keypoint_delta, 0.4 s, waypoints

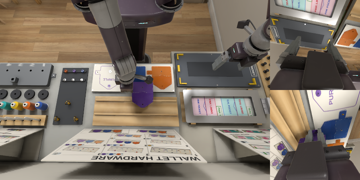R -34 617 219, 1 100 -1, 1 1 100, 19. L 374 505 271, 0 100 0, -100 0 1, 94. Base. Camera 682, 0 95 32, 100 0 0

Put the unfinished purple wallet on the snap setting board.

R364503585498499520498499482 L500500500500500500500500500 B500500500
